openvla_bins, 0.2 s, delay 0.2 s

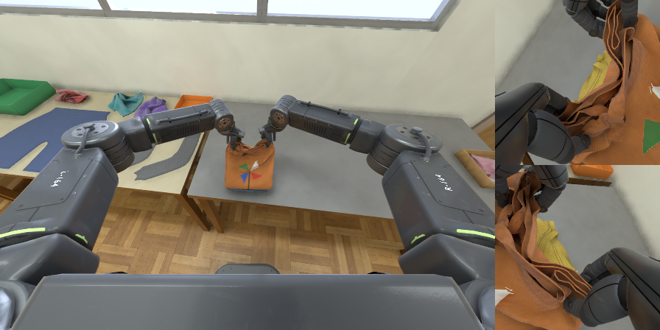R 83 -82 682, 10 76 64, -37 -57 73, 3, tips 15 36 103, 17 52 106, 3 51 105, -10 46 103, -24 47 92. L -55 -70 682, -11 76 65, -39 56 -73, 5, tips 14 -35 103, 18 -53 105, 4 -52 105, -11 -49 103, -24 -49 92. Base. Head 0 54. Camera 1460, 0 -58 -82

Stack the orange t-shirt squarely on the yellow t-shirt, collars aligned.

128 129 139 124 130 129 0 128 128 128 128 128 128 128 128 128 128 128 128 128 128 128 128 128 138 124 125 128 2 129 127 128 128 128 128 128 128 128 128 128 128 128 128 128 128 128 128 128 128
